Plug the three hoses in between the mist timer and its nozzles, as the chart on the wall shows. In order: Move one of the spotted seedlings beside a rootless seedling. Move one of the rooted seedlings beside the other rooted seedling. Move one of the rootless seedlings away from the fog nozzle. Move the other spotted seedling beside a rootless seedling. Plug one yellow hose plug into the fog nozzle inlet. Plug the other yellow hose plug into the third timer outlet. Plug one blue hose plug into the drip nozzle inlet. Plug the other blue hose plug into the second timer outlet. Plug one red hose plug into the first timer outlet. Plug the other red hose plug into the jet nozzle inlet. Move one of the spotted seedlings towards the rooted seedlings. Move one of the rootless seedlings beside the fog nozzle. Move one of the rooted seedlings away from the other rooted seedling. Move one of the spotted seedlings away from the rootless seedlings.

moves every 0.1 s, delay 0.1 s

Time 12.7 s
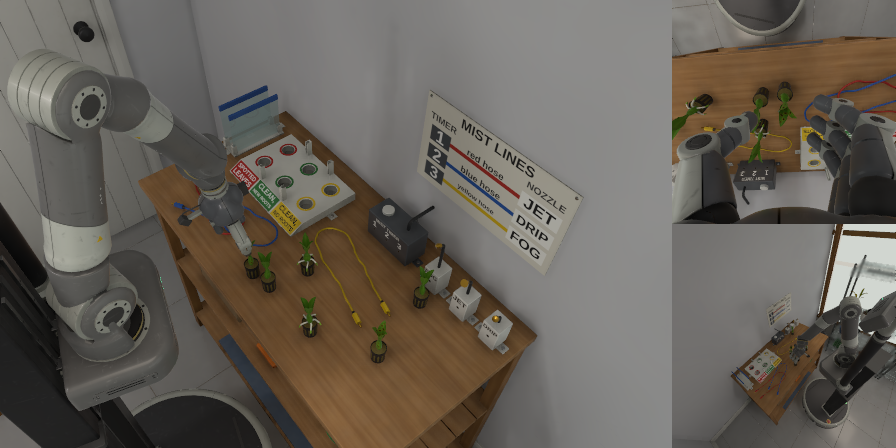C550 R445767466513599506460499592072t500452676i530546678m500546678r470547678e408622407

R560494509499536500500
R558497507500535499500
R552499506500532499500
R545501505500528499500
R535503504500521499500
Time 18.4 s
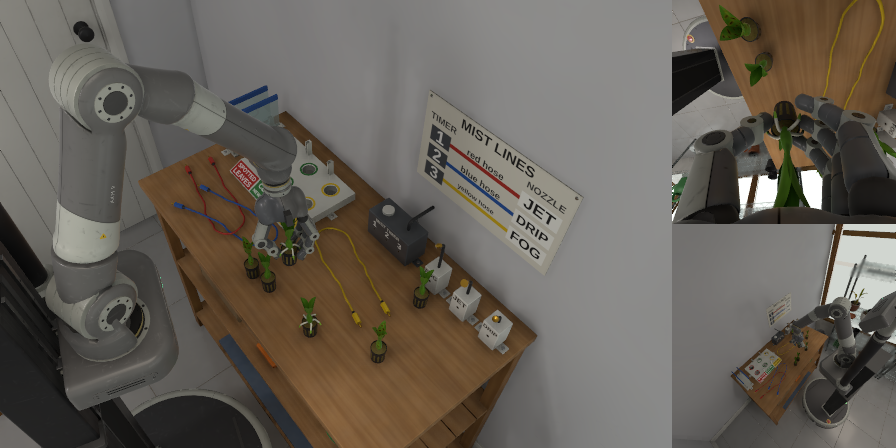C550 R470765449504599486596500528033t500473675i530522677m500529678r470522677e415625415

R484518474500531500500
R485525478500531500500
R486530482500531500500e509508517
R488539486500530500500
R489547489500527500500
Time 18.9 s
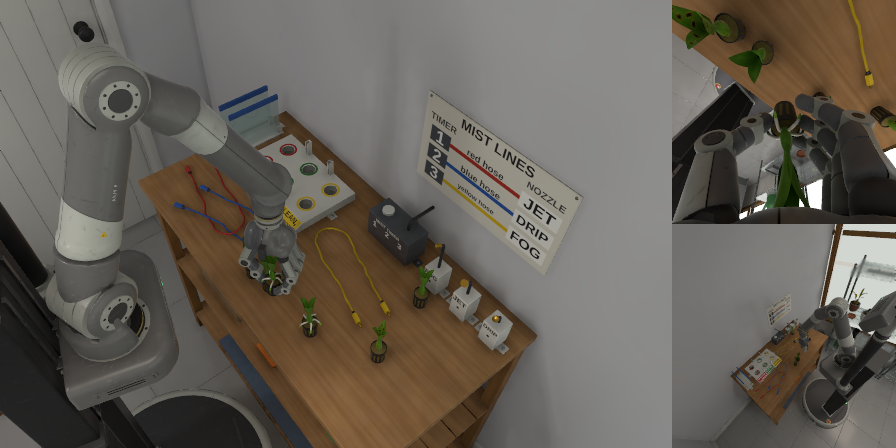C550 R462781438496599486595500468033t500473675i530522677m500529678r470522677e419628421

R492549491501520500500
R496546495501513500500
R498536498501507500500
R499524500
R499512500501500499500
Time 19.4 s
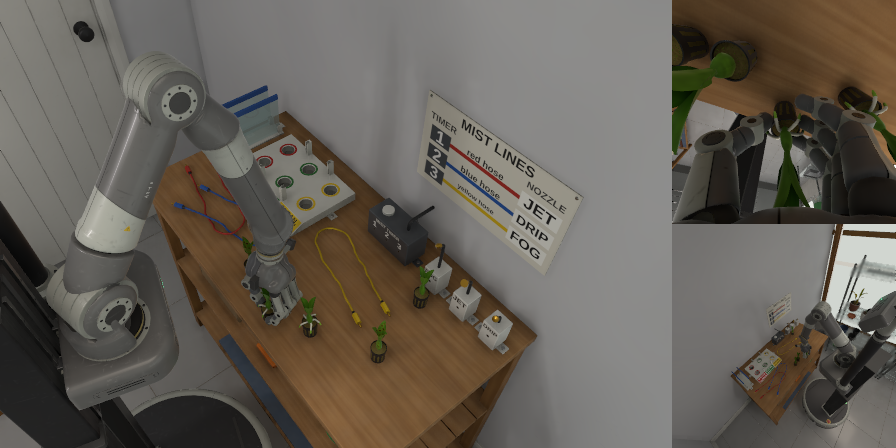C550 R459803435492599488585500447033t500473675i530522677m500529678r470522677e434641434

hold
R500500499
hold
hold
R500500500
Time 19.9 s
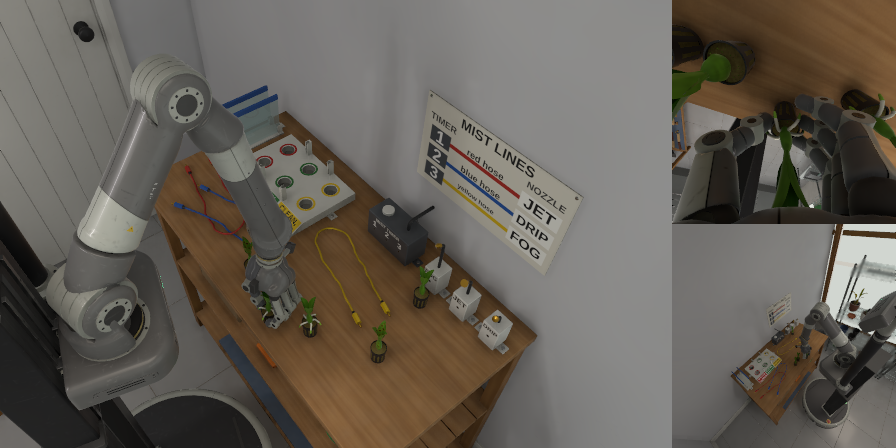C550 R459804435493599489585500447033t500473675i530522677m500529678r470522677e435641434

Rt500503500m500495499
Rt500499500m500499500
Rt500499500i500502500m500502500r500502500
Rt500497500i500503500m500503500r500503500
Rt500497500i500505500m500504500r500505500
Rt500492500i500510501m500507500r500510501
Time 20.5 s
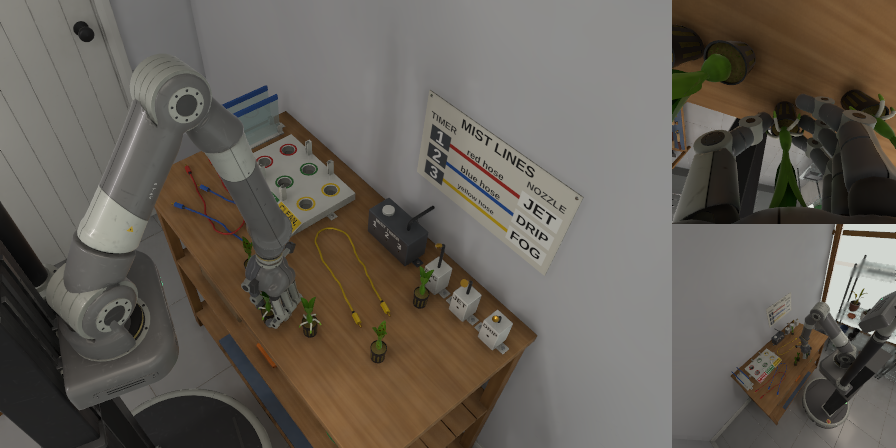C550 R459804435493599489585500447038t500470676i530524677m500531678r470524677e435641434

Rt500484500i500518501m500515500r500518501
Rt500483500i500518501m500514500r500518501
Ri500513500m500509500r500513500
hold
Rr500503500
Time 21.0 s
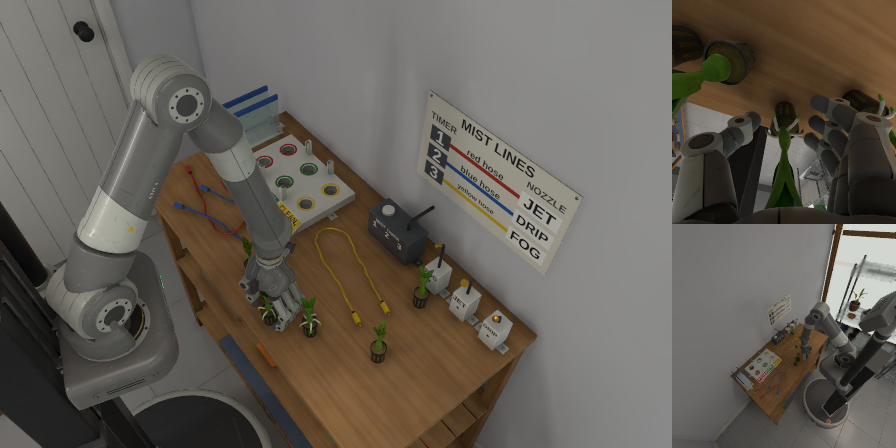C550 R459804435493599489585500447070t500453676i530545678m500546678r470545678e435641434

hold
hold
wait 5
R500494500
R500484500
R500474500
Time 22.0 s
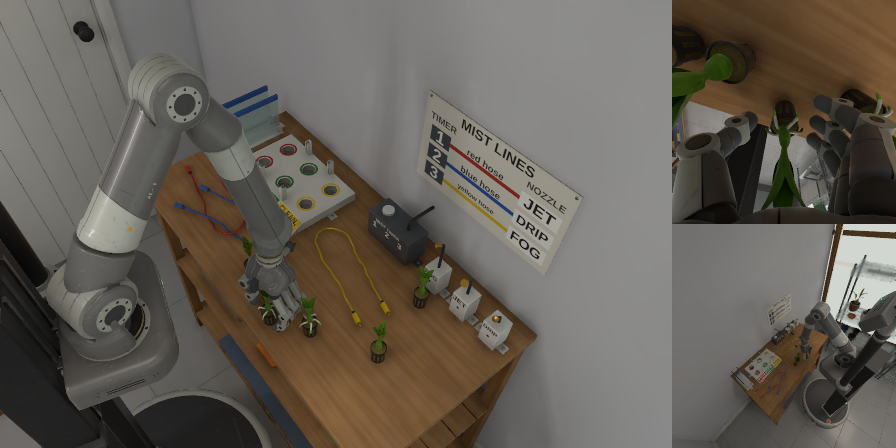C550 R460800435493599489585500447072t500452676i530546678m500546678r470546678e432639432

R499467500
R500462499
R500458500
R504453500499496501500
R511448501499489501500
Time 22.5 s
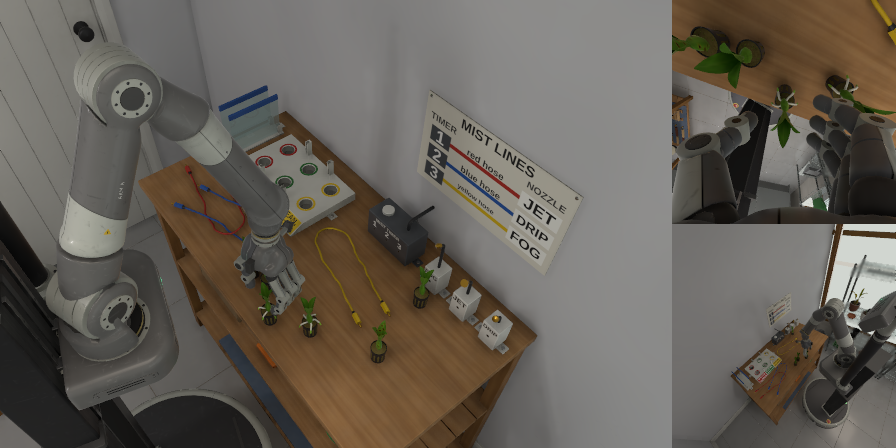C550 R460778435493599489586500450072t500452676i530546678m500546678r470546678e417627418

R520452502499480500500
R529463502499471500500
R535475503499466501500
R538484504499464500500
R538490503499464500500
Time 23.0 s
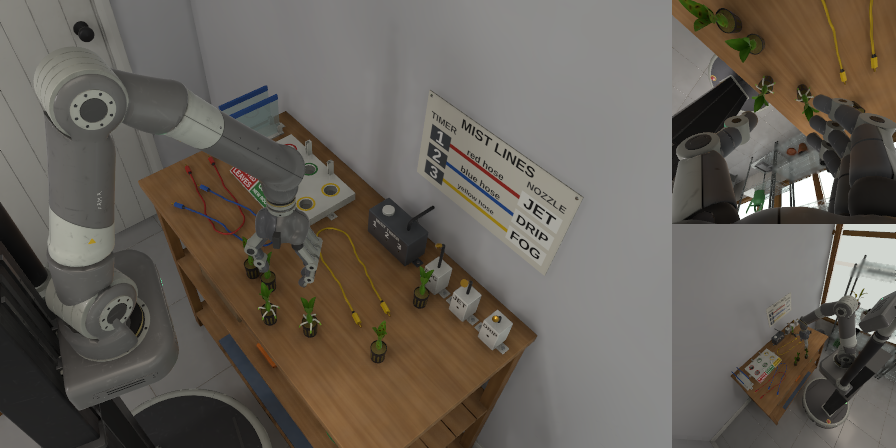C550 R476760436500599487600500502072t500452676i530546678m500546678r470546678e414623410

R537493502499464500500
R539496503500464499500
R540498504500464499500
R541499503500464500500
R542500504500465499500
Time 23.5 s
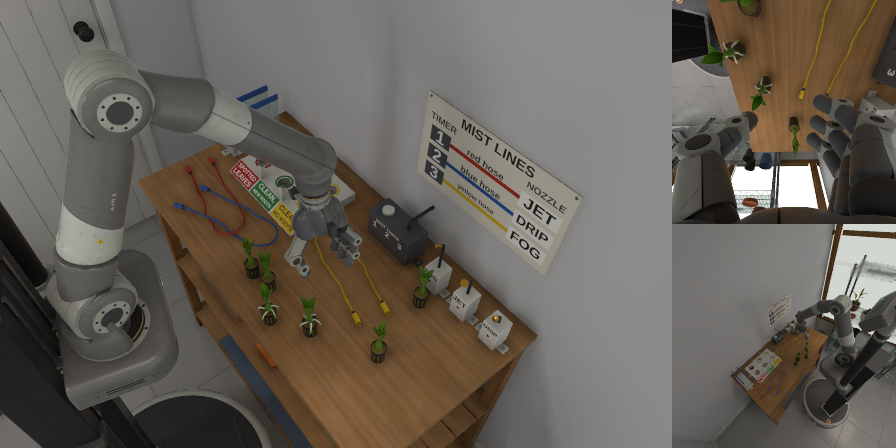C550 R498758438508599489575501566072t500451676i530546678m500546678r470546678e423627412

R543501504500465499500
R543502504500464499500
R543503504501464499500
R543504505501464499500
R542504505501464500500
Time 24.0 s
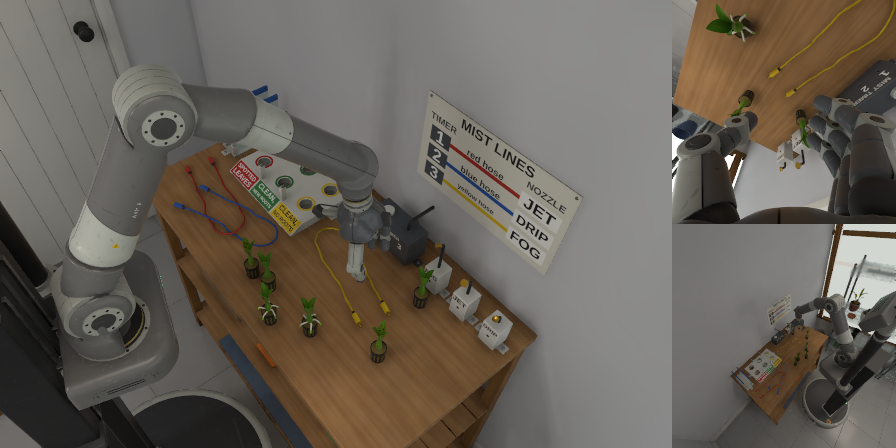C550 R519759441514599496523500597072t500451676i530546678m500546678r470546678e435631412

R541504505501464500500
R541505505501465499500
R540506505501465499500
R537508505501466499500
R535510505500469499500
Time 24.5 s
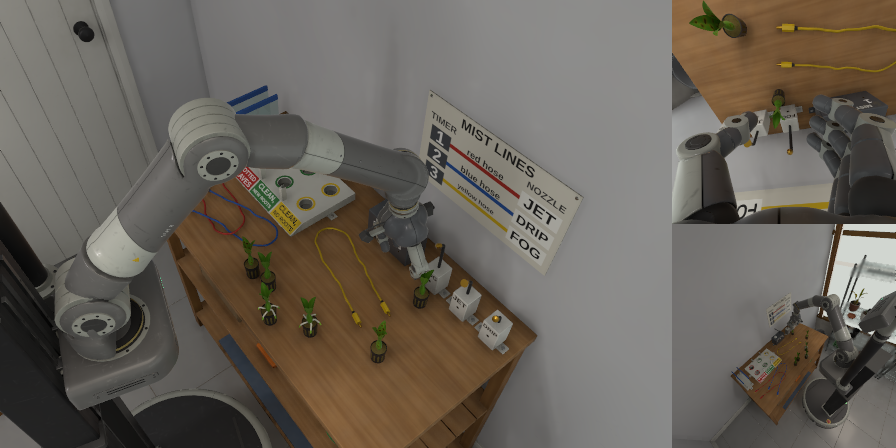C550 R544762445512599507450500587072t500451676i530546678m500546678r470546678e457645405

R529510504500474499500
R521509503501480500500
R513506501501488499500
R505502500500495499500
hold
